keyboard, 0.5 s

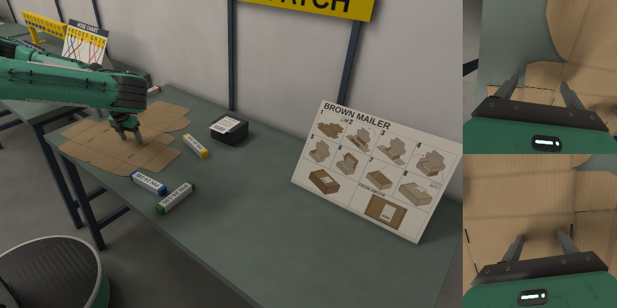R -422 742 1119, 8 98 20, 93 0 -38, 71. L -571 731 1287, 7 100 -5, 87 -9 -48, 89. Base. Camera 758, -1 59 81, 100 1 0

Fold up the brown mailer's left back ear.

L> f16
